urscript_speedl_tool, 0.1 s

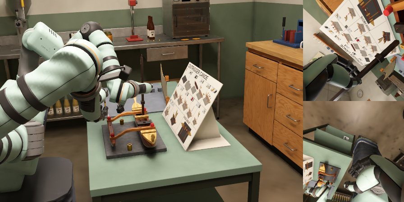R -122 245 731, 16 15 98, -27 96 -11, 20, tips 13 23 105, 20 56 106, 5 56 105. L -53 378 1307, -12 9 99, -99 -3 -12, 5, tips 12 -30 105, 20 -47 105, 6 -47 106. Base. Camera 626, -1 32 95, 100 5 0

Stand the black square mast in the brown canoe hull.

speedl(in_tool([-0.005, -0.001, 0.002, 0.00, 0.00, 0.00]), a=5) # right
rq_move(192) # right
set_thumb([0.000, 0.000, 0.000]) # right
set_index([0.000, 0.000, 0.000]) # right
set_middle([0.000, 0.000, 0.000]) # right
speedl(in_tool([0.074, -0.003, 0.002, -0.04, -0.03, -0.01]), a=5) # left
rq_move(255) # left
set_thumb([0.000, 0.000, 0.000]) # left
set_index([0.000, 0.000, 0.000]) # left
set_middle([0.000, 0.000, 0.000]) # left
set_base([0.000, 0.000, 0.00])
